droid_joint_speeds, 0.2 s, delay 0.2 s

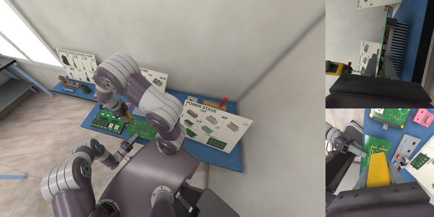R joints -12 13 33 98 -11 46 148, 382 -156 235, -14 -18 -97, 79 -62 0, 46. L joints -22 71 54 67 -64 -95 79, 303 -125 71, 8 -100 0, 1 0 -100, 22. Torso joints 769. Base. Head -49 57. Camera -11 -53 851, 35 -41 -84, -75 -66 0

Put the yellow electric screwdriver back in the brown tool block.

[0.12, -0.26, -0.11, 0.14, 0.01, 0.18, -0.23, 0.61, 0.47, -0.03, 0.09, 0.07, -0.48, 0.05, -0.16, 0.77, 0.000, 0.000, 0.000, 0.00, 0.00, 0.00]
